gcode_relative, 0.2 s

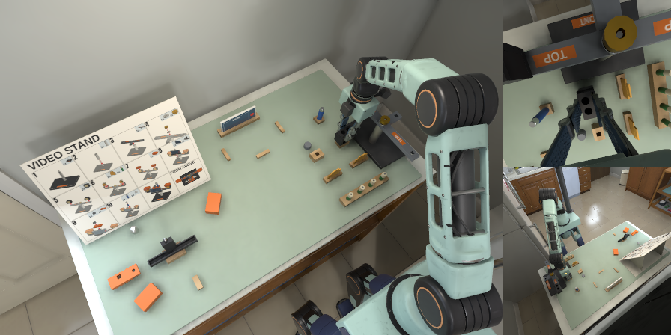R 535 -232 78, 0 0 -100, -100 1 0, 26. Base. Camera 169 357 987, 40 -25 -88, -52 -85 0

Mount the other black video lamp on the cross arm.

G91 G1 X-3.9 Y0.2 Z20.0 A0.0 B-0.1 C1.5 S0.1
